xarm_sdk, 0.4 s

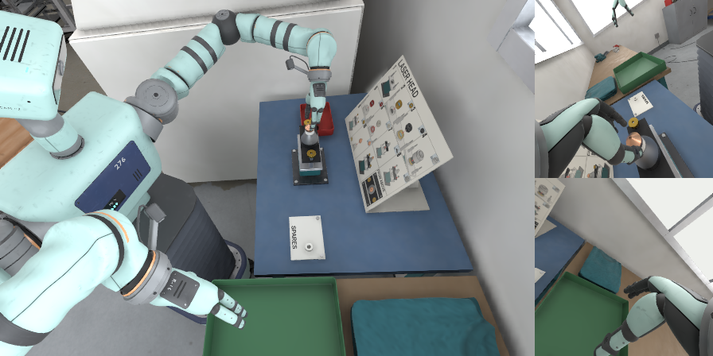R 479 -139 351, 0 0 -100, 100 0 0, 81, tips 13 -10 103, 18 89 104, 3 90 105. L 447 411 222, -19 -13 -97, -55 83 0, 24, tips 13 -14 104, 13 -65 105, 5 -37 63. Base. Camera 636 -160 801, -32 48 -82, 91 41 -11
right.set_servo_cartesian([479.1, -139.1, 351.3, -179.9, 0.0, 90.0])
right.set_gripper_position(850)
right.move_thumb(12.6, -10.3, 103.3)
right.move_index(17.8, 89.0, 104.3)
right.move_middle(3.4, 89.6, 105.3)
left.set_servo_cartesian([446.7, 411.0, 222.5, -179.9, -13.5, -146.5])
left.set_gripper_position(255)
left.move_thumb(13.0, -14.0, 104.4)
left.move_index(12.5, -64.7, 105.1)
left.move_middle(4.9, -36.7, 62.8)
base.move(0.0, 0.0, 0.0)

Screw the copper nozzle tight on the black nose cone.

right.set_servo_cartesian([480.3, -138.3, 350.8, -179.8, 0.1, 90.0])
left.set_servo_cartesian([448.2, 413.3, 220.1, -178.9, -48.5, -116.9])
left.set_gripper_position(254)
left.move_thumb(12.9, -14.3, 104.5)
left.move_index(12.8, -64.1, 105.4)
left.move_middle(4.8, -36.7, 62.9)
